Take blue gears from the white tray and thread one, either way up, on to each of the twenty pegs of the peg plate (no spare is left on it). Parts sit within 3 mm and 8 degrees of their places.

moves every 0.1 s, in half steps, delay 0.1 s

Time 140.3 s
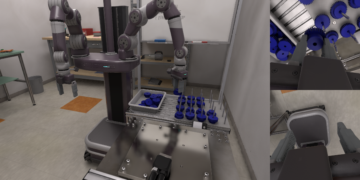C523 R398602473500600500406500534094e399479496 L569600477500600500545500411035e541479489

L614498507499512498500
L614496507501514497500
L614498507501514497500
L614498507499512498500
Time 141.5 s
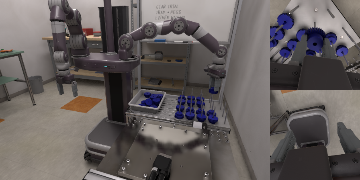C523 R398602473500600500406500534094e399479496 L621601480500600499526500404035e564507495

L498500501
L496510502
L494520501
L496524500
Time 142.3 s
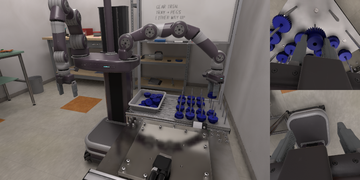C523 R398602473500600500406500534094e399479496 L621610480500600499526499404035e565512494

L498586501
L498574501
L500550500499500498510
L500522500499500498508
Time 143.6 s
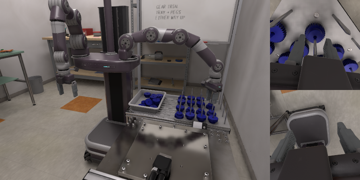C523 R398602473500600500406500534094e399479496 L621619480501600499526499404043e566519494

L452434505501516502503
L427460507501526502500
L408480509501532502503
L397494509501536502500
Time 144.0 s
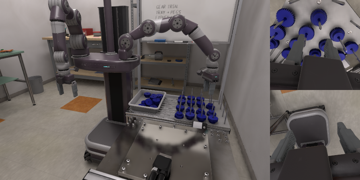C523 R398602473500600500406500534094e399479496 L612605480501600499516499401046e561501494

L394496511501538502503
L392498512501538502500
L392498512501536502500
L394498511501536502500
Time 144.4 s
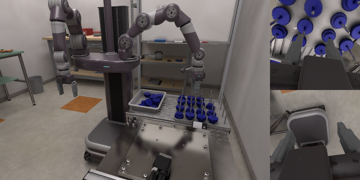C523 R398602473500600500406500534094e399479496 L591604482501600499490499401051e553489494

L394496511501536502505
L394496511501536502500
L394498511501536502500
L394498511501538502500
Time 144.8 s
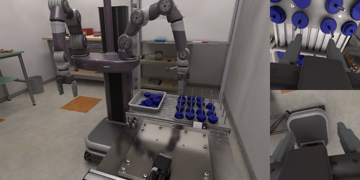C523 R398602473500600500406500534094e399479496 L569604484501600499465500406056e544482494

L394498511501538502505
L395498510501536502500
Re499500498 L400498510501534502500e451490493
L417498510501528502500
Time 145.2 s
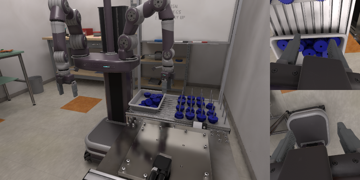C523 R398602473500600500406500534094e399479496 L548604486501600499442500419061e536478492

L440498506500520500500
L468496503500510500500
Le479500511
L498498501
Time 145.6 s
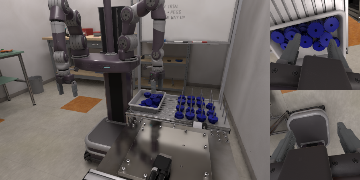C523 R398602473500600500406500534094e399479495 L535604488501600500430501429061e528477491

hold
L500500500
L500516500
L498536501
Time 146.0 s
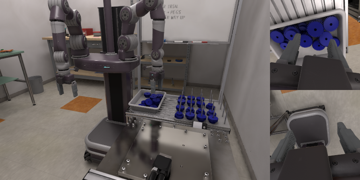C523 R398602473500600500406500534094e399479495 L535604487500600500430500429061e527477492

L496552502
L498556501
L498548501
L498536501
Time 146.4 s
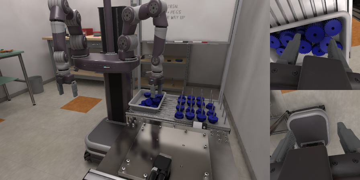C523 R398602473500600500406500534094e399479495 L535614487500600500430500429061e533486488

L496530502
L496526502
L498514501
Le417510555
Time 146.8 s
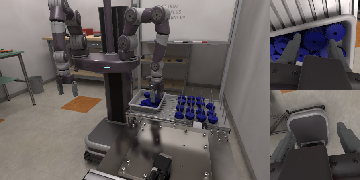C523 R398602473500600500406500534094e399479495 L534621487500600500430500429061e536494486

Le415504556
L499498503500500500481
Le415506556
Le414506554
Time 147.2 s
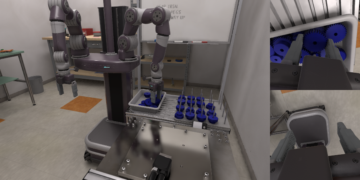C523 R398602473500600500406500534094e399479495 L534622487500600500430500429051e537494485

L500498500
Le414506554
Le414506554
Le414506554
Le414506554
Le414506554
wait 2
L500474500
L503448501
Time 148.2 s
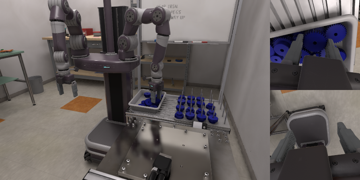C523 R398602473500600500406500534094e399479495 L534621487500600500430500429051e537494485

L521428504
L543426508501498502500
L556442509
L558464508500496500500
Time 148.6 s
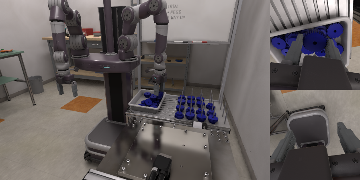C523 R398602473500600500406500534094e399479495 L540607488500600500430500428051e532482491

L557476506
L555478507
L546482506502498499500
L536488508502496499500
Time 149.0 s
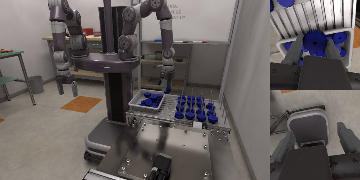C523 R398602473500600500406500534094e399479495 L552603489500600500432500427051e533478496

L533490505
L532490504497498499500
L534488503
L535488507500498500500
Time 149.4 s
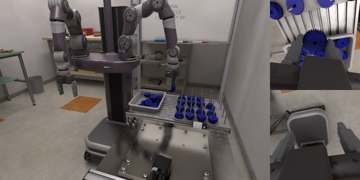C523 R398602473500600500406500534094e399479495 L559601490500600499433500426051e536478498

L562490508502496499500
L592494511501494497500
L610496513499494498500
L613498515499494498500
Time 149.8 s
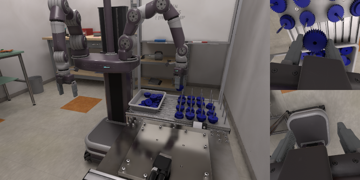C523 R398602473500600500406500534094e399479495 L574600492500600500435500424051e541480500

L612498513501494497500
L612498513501494497500
L612498513500494496500
L612498513498494496500
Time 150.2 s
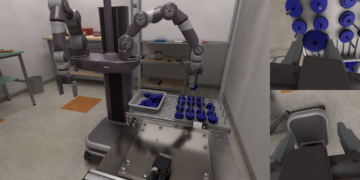C523 R398602473500600500406500534094e399479495 L598600494500600500439500421051e551488502

L612498513498494496500
L610498512499494498500
L591500509501494497500
L568500506
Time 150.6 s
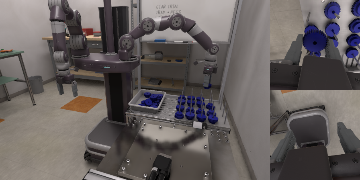C523 R398602473500600500406500534094e399479495 L621600497500600499442500418051e562502504

L538498503
hold
hold
hold
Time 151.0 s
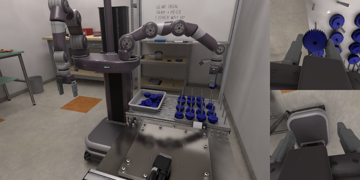C523 R398602473500600500406500534094e399479495 L628600497501600500443501418051e566510505

hold
hold
L496508502
L496520502
L496528502
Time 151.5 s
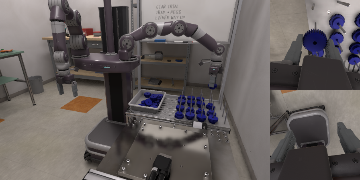C523 R398602473500600500406500534094e399479495 L627601497501600500443501418051e566510505

L498530501
L497542499
L497558499500500500500
L498576501
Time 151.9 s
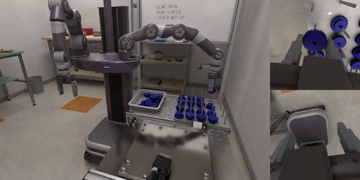C523 R398602473500600500406500534094e399479495 L627610497501600500443500418051e567515504

L500584500
L498572501
L498550501499500498510
L500522500499500498508
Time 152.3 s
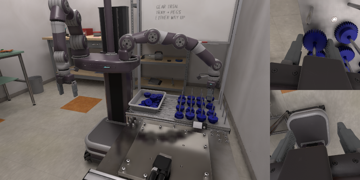C523 R398602473500600500406500534094e399479495 L627625497501600500443500418051e569529504

L498506501
hold
hold
hold
L500472500
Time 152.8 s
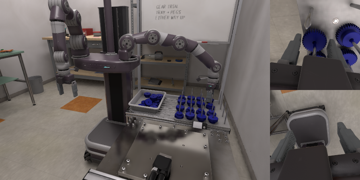C523 R398602473500600500406500534094e399479495 L627628497501600500443500418059e569532504

L498442501
L494414501
L485402500500498500500
L457414501501492502500
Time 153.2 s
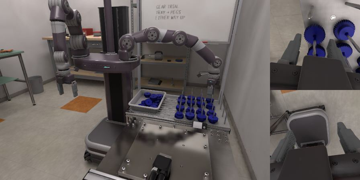C523 R398602473500600500406500534094e399479495 L627618497501600500443501418059e568522504

L423440503499486503500
L399470504499482503500
L390488504501480502500
L386496503501480502500
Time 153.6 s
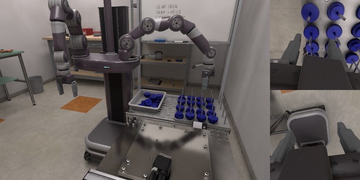C523 R398602473500600500406500534094e399479495 L614605498502600499450500413059e561501505

L386496503499480503503
L387498505500478504500
L387498505500478504500
L386498503499480503500
